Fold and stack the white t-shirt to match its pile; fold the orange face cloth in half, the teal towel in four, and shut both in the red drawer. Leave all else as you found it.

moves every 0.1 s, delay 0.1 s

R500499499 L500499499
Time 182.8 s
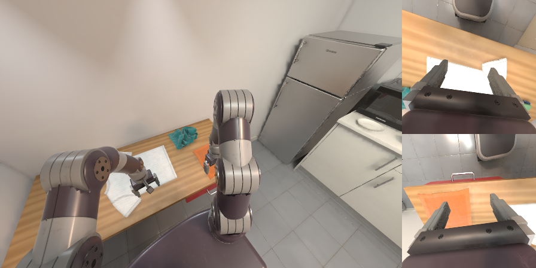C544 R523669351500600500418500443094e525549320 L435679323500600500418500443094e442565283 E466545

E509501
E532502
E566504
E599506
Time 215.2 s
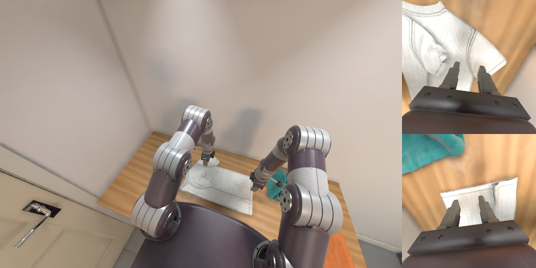C547 R583700327500600500467500406038e578576309 L514700366499600500530500595038e501582337 E520548

R505507520500500500495 L505507523500492500496
R506508521 L506508526500492500500
R506508521501499500497 L506508526500492499496
R506510520 L506508525501491499500
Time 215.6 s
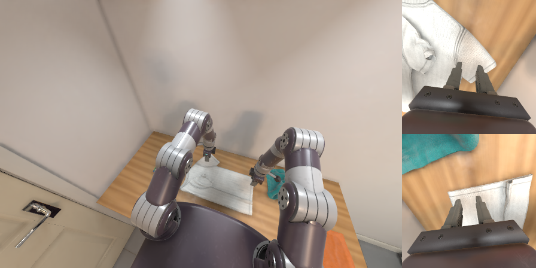C547 R586704337500600500468499405030e579582311 L517704378500600499518501598030e501590341 E520548

R505513518 L505511523501492500500
R504517513 L505516518501495500500
R503520510 L504521513
R502518506 L502520507
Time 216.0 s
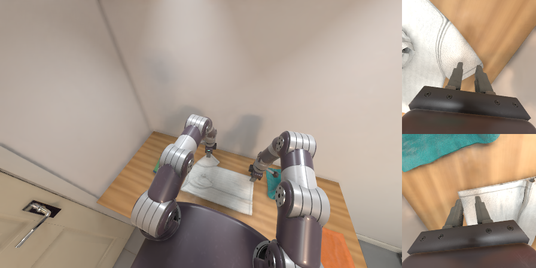C547 R587711343500600500468500405030e580590315 L519710386500600500510500599030e501601344 E520548

R501513503 L501516504
R500506501 L501508502
R500502499
R500499499
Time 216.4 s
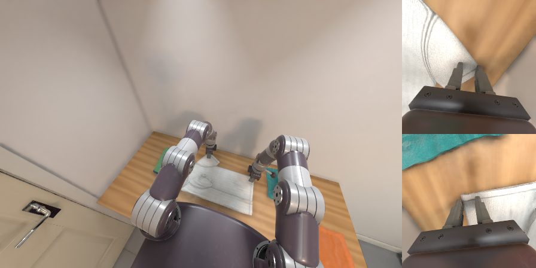C547 R588715344500600500468500405030e580594315 L519715388500600500510500599030e501606344 E520548

L500499498500500500500
hold
R500500499 L500500499
R500501499 L499501499
R500502499 L499502499
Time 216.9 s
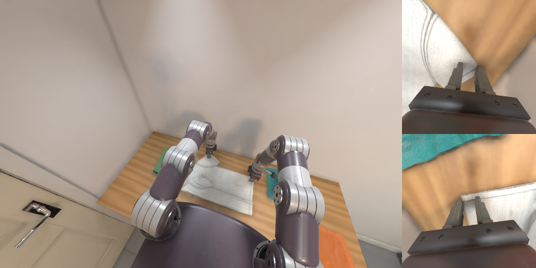C547 R588715344500600500468500405030e580594316 L519715388500600500510500599030e501606344 E520548

R499502499 L499502499
R499502499 L500503499
R500502499
R500502500
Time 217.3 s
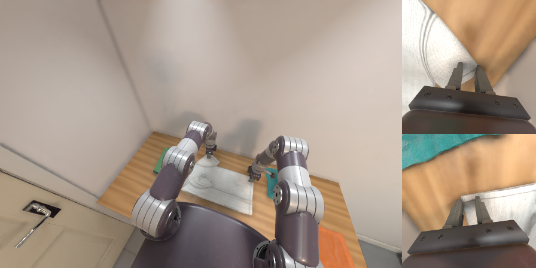C547 R588716345500600500468500405030e580595316 L519716388500600500510500599030e501607345 E520548

hold
hold
R500502499500500500495 L499502499500500500496
R499502498 L499502498
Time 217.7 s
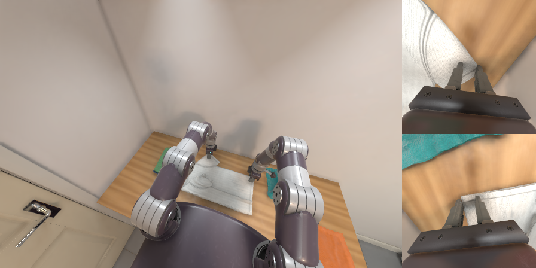C547 R588716345500600500468500405029e580595317 L519716388500600500511500599026e501607345 E520548

R499502498500500500492 L499502497500500500495
R499502497 L499502496
R499502497501500500496 L499502496499500500496
R499502496 L499502496
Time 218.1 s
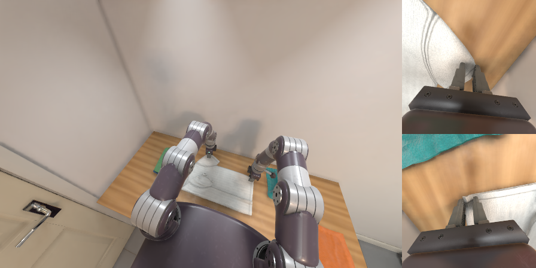C547 R588716344500600500468500405017e580595316 L519716387501600500511500599017e501606345 E520548

R499502497500500500495 L499502496500500501495
R498502496 L499502495
R499502497500500500497 L499502495499500500497
R498502496 L499502495499500500500
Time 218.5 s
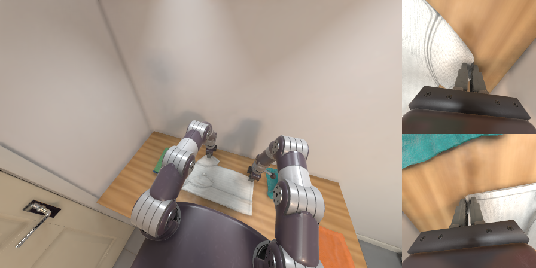C547 R587716344500600500468500405009e580595316 L519716387500600501510499599009e501605345 E520548

R498502496500500500497 L499502496500500500497
R499502495 L499502496
R499502495 L499502496
L499502495
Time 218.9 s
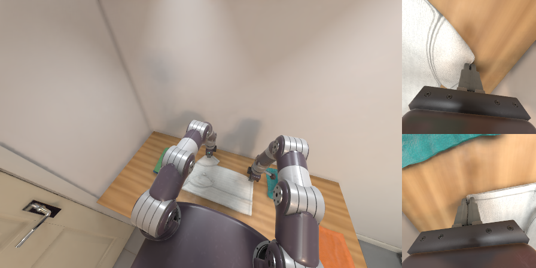C547 R587716343500600501468501405005e580594316 L519716386500600501511499599003e502605344 E520548

R498502496 L499503495
R498502496500500500490
L499502496
hold
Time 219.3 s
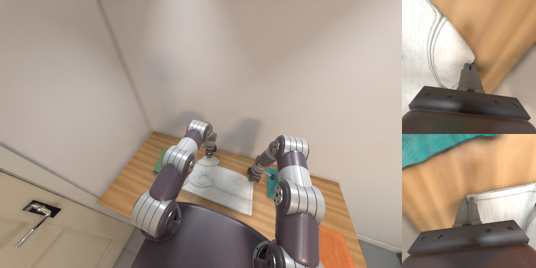C547 R587716342500600501468501405004e580594316 L519716385500600501511499599003e502604344 E520548

hold
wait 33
R499500498501500500500 L499497497
R499498497502500499500 L498491496501502501500
R499495496504501499500 L498483496502503501495
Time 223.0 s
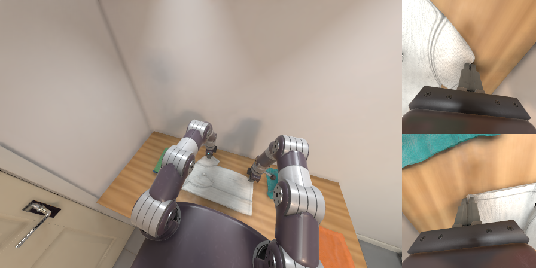C547 R587716342501600502468502405004e579593315 L519714384500600501511499599003e502602343 E520548

R499491496505500498500 L498477494503503501500
R500490495506500497500 L496476490503503501500
R497490495506500498500 L495476487503504501500
R494491495506500500500 L494478484503504501500
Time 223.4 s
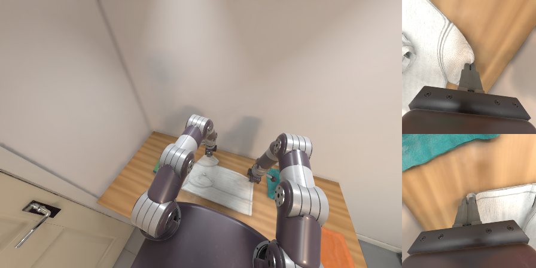C547 R587712341504599510468510406004e579588313 L517706382499600505516495599002e502591340 E520548

R497491493506500498500 L494479482503504501500
R499492490505500497500 L493481479503504501500
R498492489505500496500 L492482477503504501500
R497493490506500496500 L490484475502503501500
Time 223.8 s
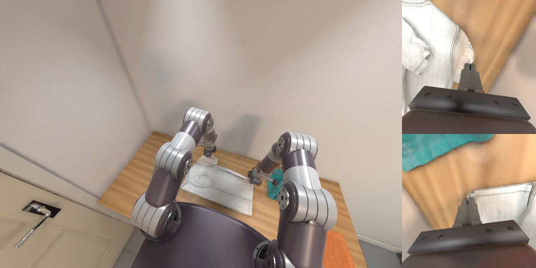C547 R585709338505598518468518407004e578584311 L515698374498599510522490597002e501579335 E520548

R496494490506500498500 L490486474502503501500
R496495490506500498500 L490489472503504501500
R496496489506500498500 L490492471503504501500
R496497489506500498500 L489494470503503501500
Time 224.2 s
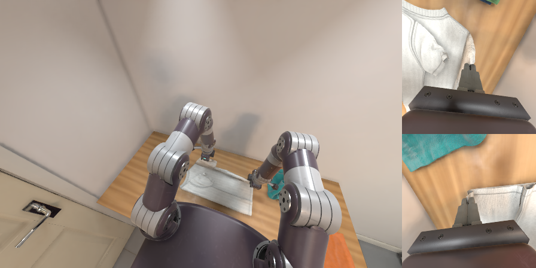C547 R584707334509596526469528409004e576583309 L511693363498599515527486595002e500571328 E520548

R496497488506500498500 L489496470503503501500
R496498489507500498500 L489499470503504501500
R496499489506501498500 L488502470503504501500
R496501489506500498500 L489505471503504501500
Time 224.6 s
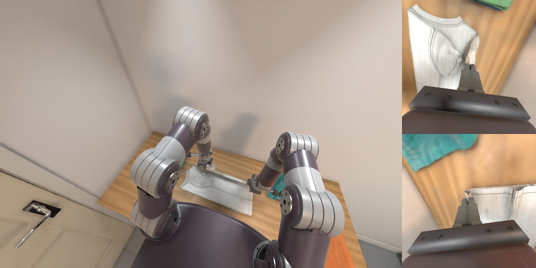C547 R583706329512593535470537412004e575584309 L507691351498598520532482593002e496571315 E520548

R496502489506500498500 L489508471502504501500
R496503490506500498500 L490510473502504502500
R496503491506500497500 L491512475503503501500
R497504492506500497500 L491514478503503501500
